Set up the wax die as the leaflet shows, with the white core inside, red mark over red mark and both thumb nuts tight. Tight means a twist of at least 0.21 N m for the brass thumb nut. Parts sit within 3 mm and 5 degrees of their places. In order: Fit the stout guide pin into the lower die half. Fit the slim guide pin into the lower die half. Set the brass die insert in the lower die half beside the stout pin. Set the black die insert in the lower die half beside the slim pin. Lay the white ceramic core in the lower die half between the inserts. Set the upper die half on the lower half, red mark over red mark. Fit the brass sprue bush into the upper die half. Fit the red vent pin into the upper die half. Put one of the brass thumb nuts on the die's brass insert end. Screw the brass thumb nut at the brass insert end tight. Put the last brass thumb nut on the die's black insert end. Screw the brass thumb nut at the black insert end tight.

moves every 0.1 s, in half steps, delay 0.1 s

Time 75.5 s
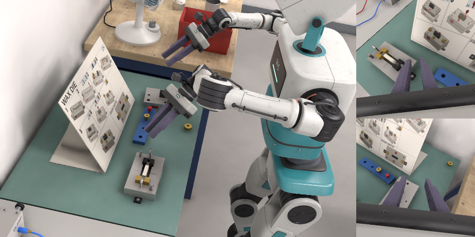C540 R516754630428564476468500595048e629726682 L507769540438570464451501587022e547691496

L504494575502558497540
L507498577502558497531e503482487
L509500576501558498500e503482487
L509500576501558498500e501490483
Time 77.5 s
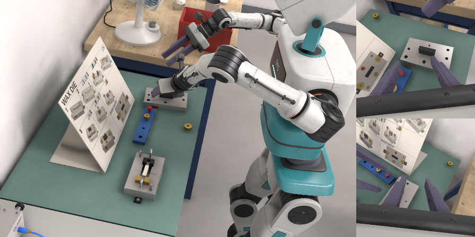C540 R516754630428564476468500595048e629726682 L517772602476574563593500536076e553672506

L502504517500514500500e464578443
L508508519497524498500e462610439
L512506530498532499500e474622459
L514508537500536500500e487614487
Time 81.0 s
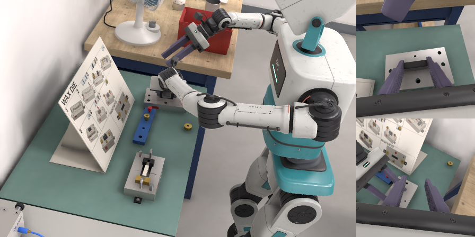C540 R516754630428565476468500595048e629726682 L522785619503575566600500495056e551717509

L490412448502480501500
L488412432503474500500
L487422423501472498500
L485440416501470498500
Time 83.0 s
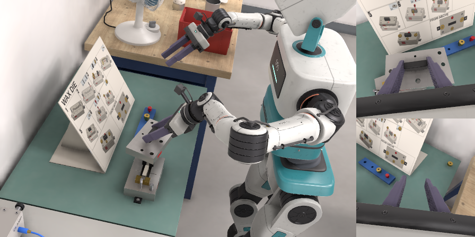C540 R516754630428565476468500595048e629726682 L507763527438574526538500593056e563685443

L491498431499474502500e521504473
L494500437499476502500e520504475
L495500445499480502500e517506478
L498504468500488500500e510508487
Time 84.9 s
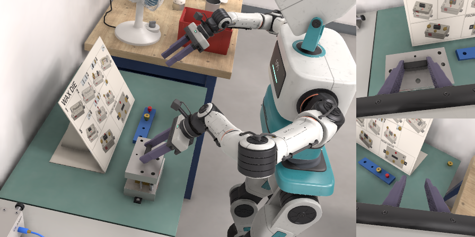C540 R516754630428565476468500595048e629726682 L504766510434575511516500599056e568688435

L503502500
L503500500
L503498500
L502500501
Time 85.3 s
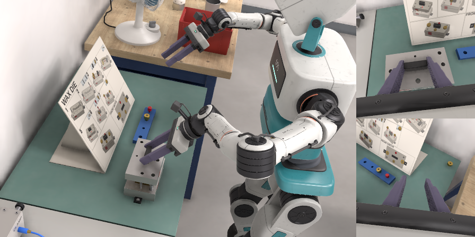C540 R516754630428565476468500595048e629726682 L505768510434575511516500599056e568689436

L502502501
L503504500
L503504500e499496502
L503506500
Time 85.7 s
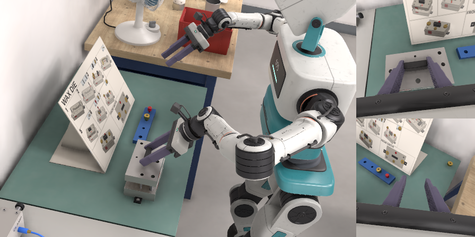C540 R516754630428565476468500595048e629726682 L505770510434575511516500599056e567690436

L502504501
L502504501
L502504501
L503506500
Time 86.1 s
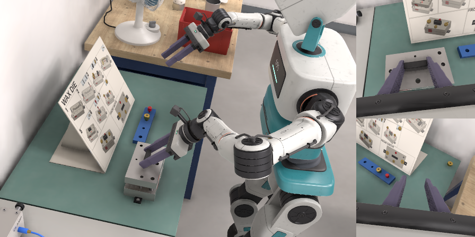C540 R516754630428565476468500595048e629726682 L505772510434575511516500599056e566691437

L503506500
L501504498
L502504501
L503504500
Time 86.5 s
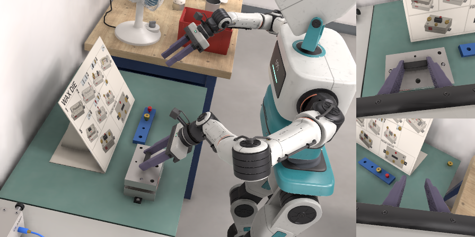C540 R516754630428565476468500595048e629726682 L504775510434575511516500599056e566693437

L503504500
L501504498
L502506501
L502504501
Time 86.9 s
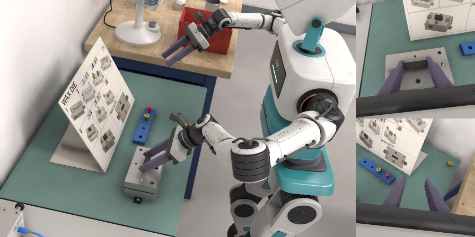C540 R516754630428565476468500595048e629726682 L505777510434575511516500599056e566694437

L503500500
L503498500500500500500
hold
hold
L503494500
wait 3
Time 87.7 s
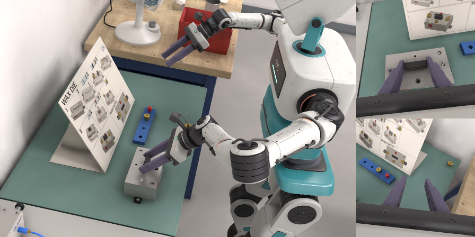C540 R516754630428565476468500595048e629726682 L505778510434574511516500599056e565695437

L500500500500500500510
hold
L500500500
hold
hold
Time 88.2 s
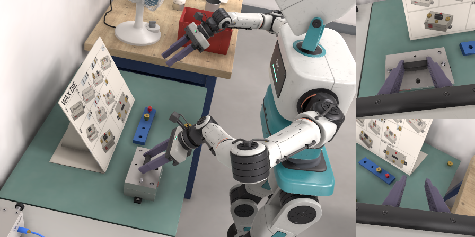C540 R516754630428564476468500595048e629726682 L504778510434574511516500599065e565695437

hold
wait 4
L500502500
L501502498
hold
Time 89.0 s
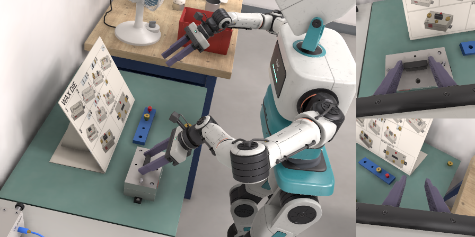C540 R516754630428564476468500595048e629726682 L505778510434574511516500599066e565695437

hold
hold
L502480501
L505460507500502500500
L505452529500510500500
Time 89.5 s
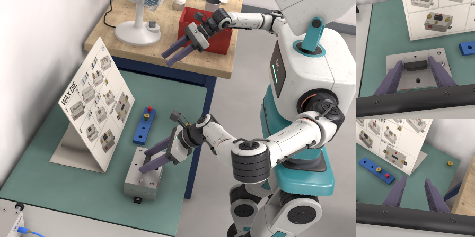C540 R516754630428565476468500595048e629726682 L505775510434574511516500599066e566695437

L503456554502518501500e488470521
L502458584503526502500e479470529
L499460591500530503476e474474538
L498468598500532503500e472480542
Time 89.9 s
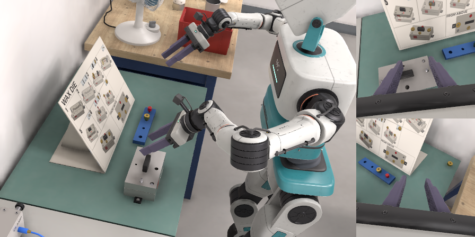C540 R516754630428564476468500595048e629726682 L506766523436574521531500595066e564688440

L501478601502534504500e472484544
L500488602502534504500e470496550
L500496602503534502500e471502549
L503508599503532502500e472508552
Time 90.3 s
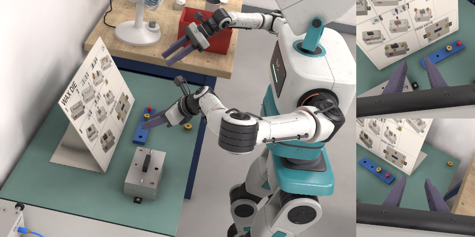C540 R516753630427564476468500595048e629726682 L505762546441572537553501585042e557685450

L503516592505530504500e474512551
L503524579505526504500e478518547
L502530568503524502500
L503536561502522501500
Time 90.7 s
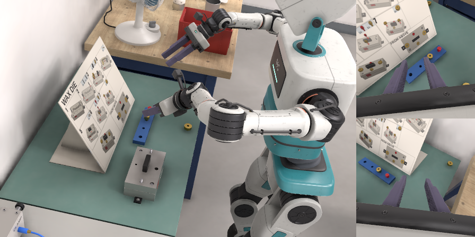C540 R516754630428565476468500595048e629726682 L506766565449570550570500571042e552687462

L502538558502520501500
L503536554503518502500
L501532547503516502500e490524535
L502518527
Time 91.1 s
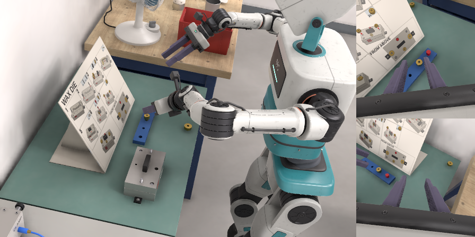C540 R516754630428565476468500595048e629726682 L506774577456568558580500560042e548694471

L501504508
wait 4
L498500499
hold
hold
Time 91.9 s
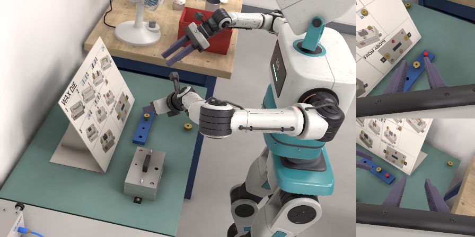C540 R516754630428564476468500595048e629726682 L506775579457568559581500558042e547695473

hold
L493520509
L489540517
L488544518
L489534514
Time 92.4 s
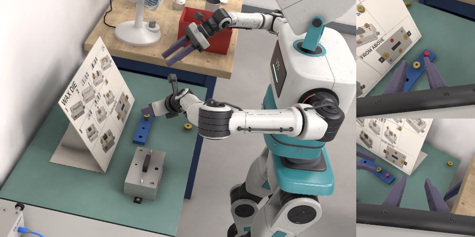C540 R516754630428565476468500595048e629726682 L505779581457568559581500558042e547699476

L491528511
L493522509e498510519
L498512506e498502512
L499502502e499500504
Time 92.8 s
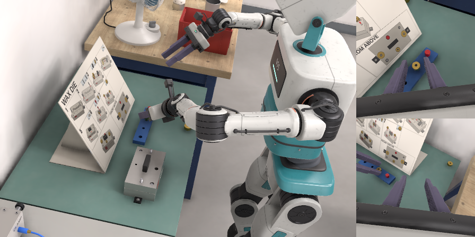C540 R516754630428565476468500595048e629726682 L503786584457568559581500558042e546704480

hold
R500500500 L500502500500500500460
L500500500500500500460
L500500500500500500460
hold
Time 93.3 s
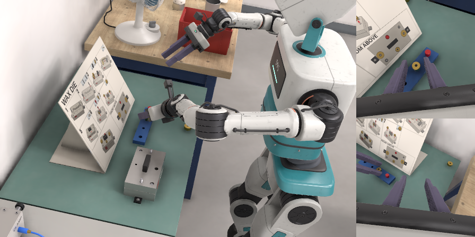C540 R516754630428564476468500595048e629726682 L503786584457568560581500558042e546704480

hold
L500500500500500500479
hold
hold
L501482498
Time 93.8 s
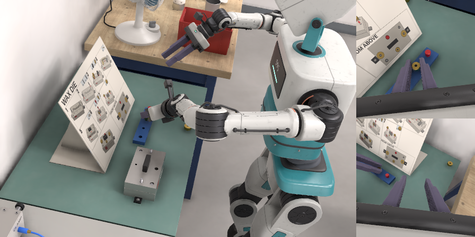C540 R516754630428564476468500595048e629726682 L503786584457568560581500558021e546704480

L501460496
L502438484498498499500
L504424470498494499500
L505414458500492500500e512432459
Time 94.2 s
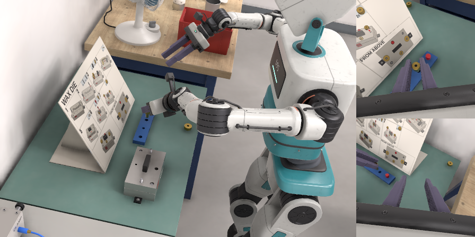C540 R516754630428564476468500595048e629726682 L503776582456568559580500559021e547697478

L507414447500490500500e519432451
L509426431500486500500e526444436
L512446415500482500500e531462425
L512470402500480500500e535480421
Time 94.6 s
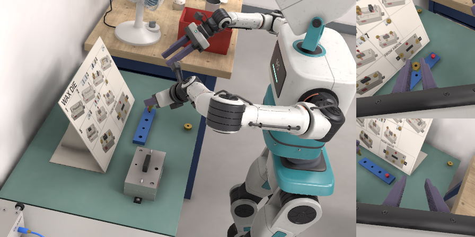C540 R516754630428564476468500595048e629726682 L505759568451568554575500567021e551684466

L514490393500478500500e539498416
L515498392500478500500e543508417
L515502392500478500500e549510419
L513504390500478500500e554510426
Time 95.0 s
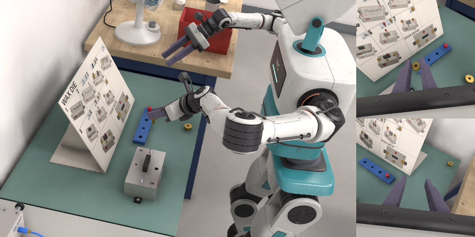C540 R516754630428564476468500595048e629726682 L508756546443568546563500578021e559682448

L514506393498478499500
L512512402498480499500
L512522415500482500500
L511532429500486500500e547544453
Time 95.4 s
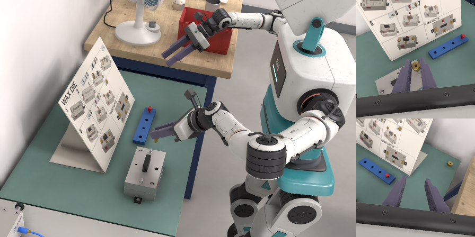C540 R516754630428564476468500595048e629726682 L511758524437568537551500586021e572686432

L508538442500488500500
L506542451500490500500
L507542459500492500500e529536477
L504532475500494500500e516534490
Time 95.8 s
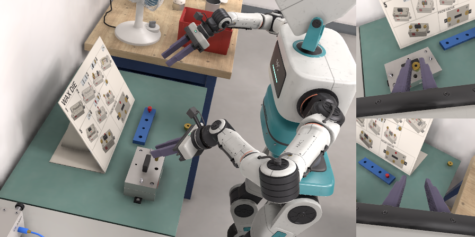C540 R516754630428564476468500595048e629726682 L513767511434568532543500590021e581694424

L500522490
hold
L500502503
hold
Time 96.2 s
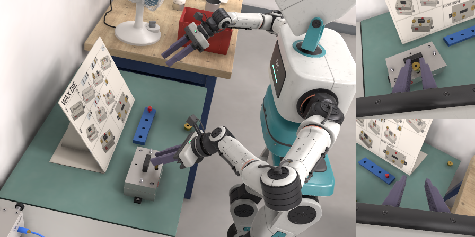C540 R516754630428564476468500595048e629726682 L513771509433568530541500591021e583699422

hold
L500500500
L500504500
L502508501
L502508501
hold
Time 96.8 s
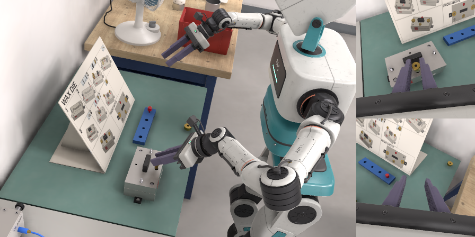C540 R516754630428564476468500595048e629726682 L514772510433568531541500591021e582699423

L500502500
L500504500
L500504500
L500504500
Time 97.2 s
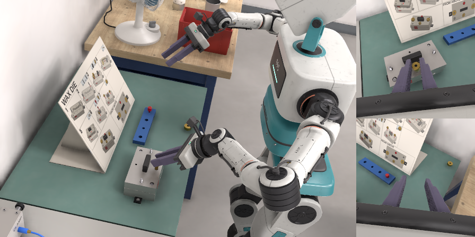C540 R516754630428564476468500595048e629726682 L514773510433568530541500591021e582700423

L500508500
L500510500
L500510500
L500510500
